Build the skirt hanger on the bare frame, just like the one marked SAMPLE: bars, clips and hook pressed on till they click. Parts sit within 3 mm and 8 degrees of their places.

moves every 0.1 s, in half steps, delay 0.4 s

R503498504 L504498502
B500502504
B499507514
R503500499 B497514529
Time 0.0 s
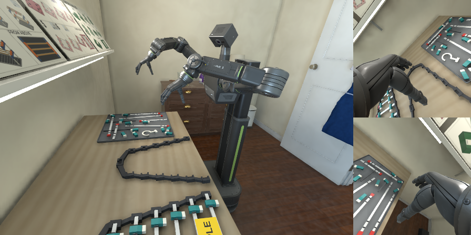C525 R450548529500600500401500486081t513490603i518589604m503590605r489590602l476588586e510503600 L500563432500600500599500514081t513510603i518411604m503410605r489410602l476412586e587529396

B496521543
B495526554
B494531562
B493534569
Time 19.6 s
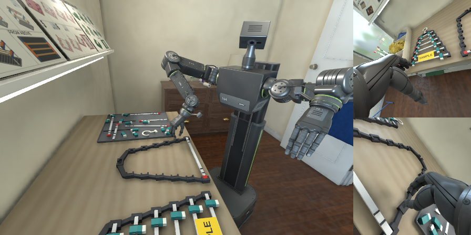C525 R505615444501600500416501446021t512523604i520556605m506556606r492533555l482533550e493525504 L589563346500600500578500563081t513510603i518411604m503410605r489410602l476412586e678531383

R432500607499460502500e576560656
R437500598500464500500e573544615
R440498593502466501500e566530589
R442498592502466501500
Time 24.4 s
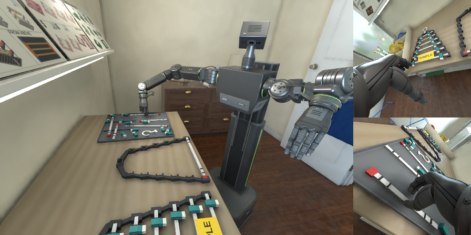C525 R448624532500600501521501402023t513521605i520556605m506556606r492533555l482533550e505551571 L589563346500600500578500563081t513510603i518411604m503410605r489410602l476412586e678531383

R500484513
hold
hold
R501498503
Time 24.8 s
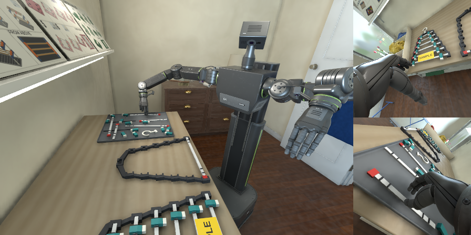C525 R448622533500600501521501402019t513524605i520556605m506556606r492533555l482533550e506550572 L589563346500600500578500563081t513510603i518411604m503410605r489410602l476412586e678531383

hold
hold
hold
R500502500500504500500
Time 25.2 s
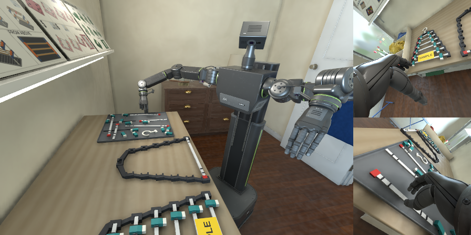C525 R447620534500600501521501402021t513523605i520556605m506557606r492533555l482533550e506550573 L589563346500600500578500563081t513510603i518411604m503410605r489410602l476412586e678531383

R500506500498508499500
R499518502498510499500
R501530503499510502500
R501528503499508502500
R502518501t500503500i500498501m500496500
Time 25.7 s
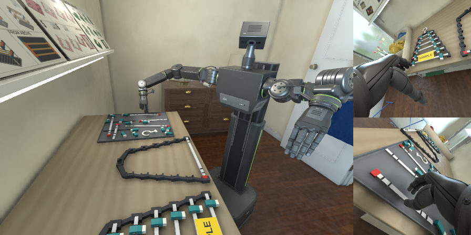C525 R447620534500600501520501402021t513523605i520556605m506557606r492533555l482533550e506550573 L589563346500600500578500563081t513510603i518411604m503410605r489410602l476412586e678531383

R502510501t500505500i500496501m500494500
Rt500505500i500495500m500494499
Rt500505500i500493500m500494500
Rt500505500i499493500m500494500
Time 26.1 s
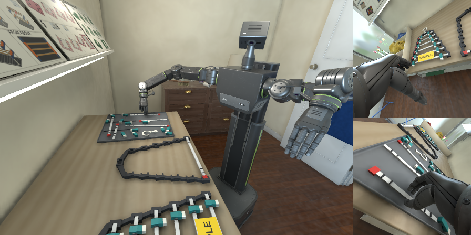C525 R447625534500600500514500401021t513523605i520556605m506557606r492533555l482533550e506551572 L589563346500600500578500563081t513510603i518411604m503410605r489410602l476412586e678531383

Rt500505500i500494500m500494500
Rt500503499i499497499m500498499
Rt500504498m499498498r500500499l500500499
hold
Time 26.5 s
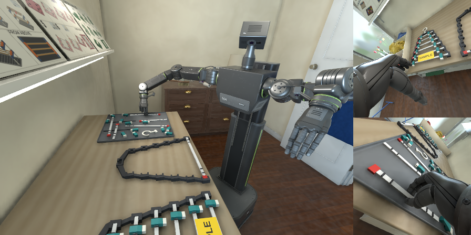C525 R447626534500600499514500401012t513527605i520552606m506551605r492533555l482533550e506551572 L589563346500600500578500563081t513510603i518411604m503410605r489410602l476412586e678531383

R501494503r500501498l500500498
R502486501
R504464493500502500500
R509446480500506500500
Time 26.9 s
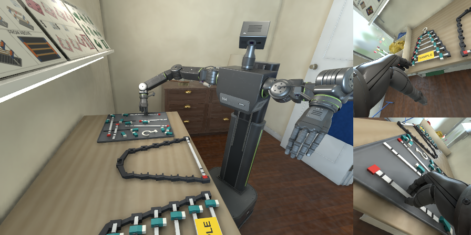C525 R447626534500600499514500401009t513527605i520549606m506549606r492533555l482533550e506551572 L589563346500600500578500563081t513510603i518411604m503410605r489410602l476412586e678531383

R516440457500514500500
R523448431500524500500
R529464402500532500500
R534480380500540500500
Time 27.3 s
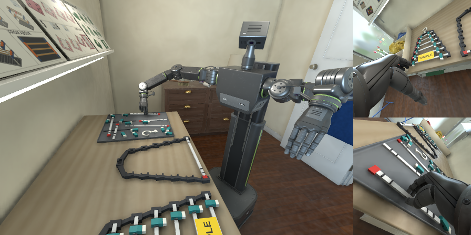C525 R447624534500600500513500401009t513527605i520549606m505549605r492534553l482533548e507551573 L589563346500600500578500563081t513510603i518411604m503410605r489410602l476412586e678531383

R539490367498544499500
R542494361497546501500
R541496363497546501500
R541498368497544501500
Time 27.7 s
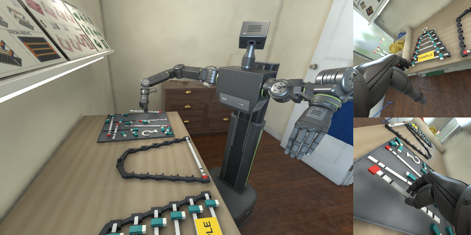C525 R450615523500600501501501400009t513527605i520549606m505549605r492534553l482533548e510550577 L589563347500600500578500563081t513510603i518411604m503410605r489410602l476412586e678531383

R540498374497542501500
R538500377497540501500
R538498377497540501500e450486419
R537498375497542501500e443488407
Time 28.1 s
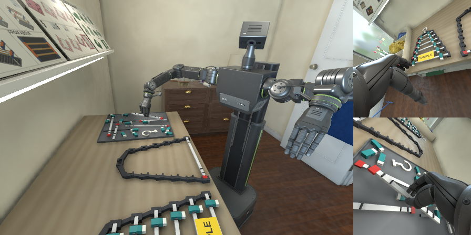C525 R456614500500600501473501404009t513527605i520549606m505549605r492534553l482533548e508549575 L589563346500600500578500563081t513510603i518411604m503410605r489410602l476412586e678531383

R538498368497546501500e443490386
R541498363497548501500e446500367
R542498357497548501500e453502349
R543498355497550501500e465508335
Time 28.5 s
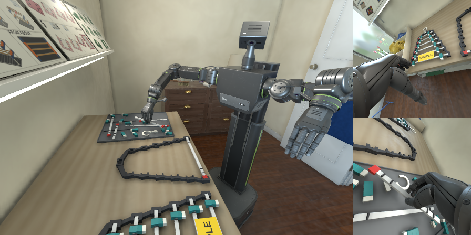C525 R463614477500600501450501413009t513527605i520549606m505549605r492534553l482533548e500548564 L589563346500600500578500563081t513510603i518411604m503410605r489410602l476412586e678531383

R542498357499550502500e481508327
R542498357499550502500e500512324
R543498360500548500500e517506321
R542500366498546499500e537488323
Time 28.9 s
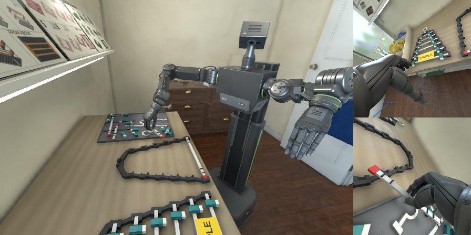C525 R469614453500600501428500430009t513527605i520549606m505549605r492534553l482533548e490547542 L589563346500600500578500563081t513510603i518411604m503410605r489410602l476412586e678531383

R537504379500542500500e553474331
R529510398499536502500e560478357
R521520425499528502500e553498395
R514530453497518501500e539516430
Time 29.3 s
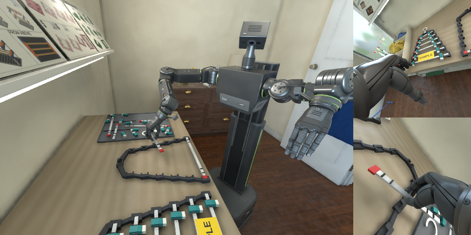C525 R476614427500600501411500455009t513527605i520549606m505549605r492534553l482533548e489548511 L589563346500600500578500563081t513510603i518411604m503410605r489410602l476412586e678531383

R505528478
R501520494
hold
hold
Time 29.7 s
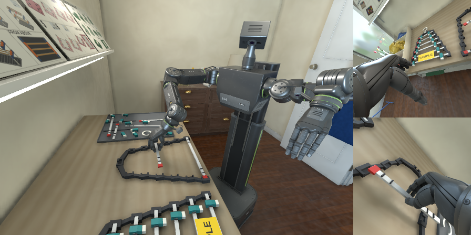C525 R482616407500600501403500476009t513527605i520549606m505549605r492534553l482533548e498545485 L589563346500600500578500563081t513510603i518411604m503410605r489410602l476412586e678531383

hold
hold
hold
hold
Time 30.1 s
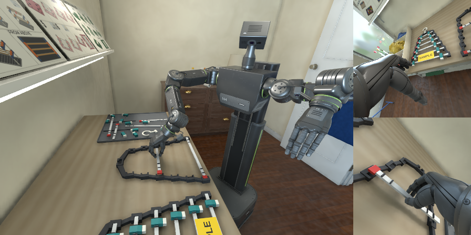C525 R483620404500600500402500480009t513527605i520549606m505549605r492534553l482533548e501548480 L589563346500600500578500563081t513510603i518411604m503410605r489410602l476412586e678531383

hold
R499498506
hold
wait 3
R501500503502500501500
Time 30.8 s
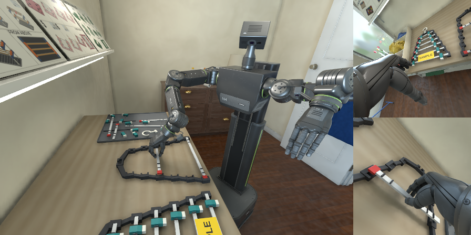C525 R483620404500600500402500480009t513527605i520549606m505549605r492534553l482533548e500548480 L589563346500600500578500563081t513510603i518411604m503410605r489410602l476412586e678531383

R500502504501500503500
R499502506501498503500
R499502506501498503500
R500504504501498503500
R501506503
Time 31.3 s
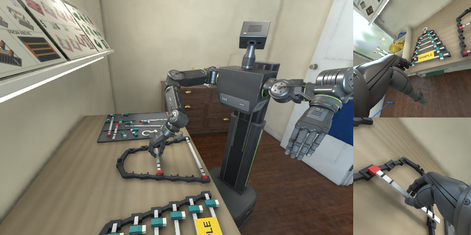C525 R483620405499600501402500480009t513527605i520549606m505549605r492534553l482533548e500548480 L589563346500600500578500563081t513510603i518411604m503410605r489410602l476412586e678531383

R501506503502500501500
R501506503
R502504501
R501502498497500501500
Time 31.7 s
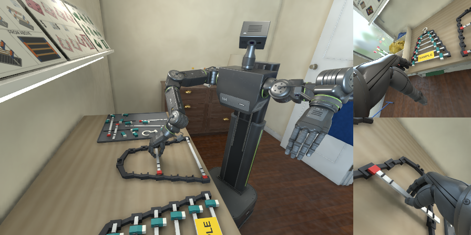C525 R482621405498600501402498479009t513527605i520549606m505549605r492534553l482533548e500548480 L589563346500600500578500563081t513510603i518411604m503410605r489410602l476412586e678531383

R501502498496500500500
R502504501494500499500
R501506503494500499500
R500504504494500499500t499503500m500499500
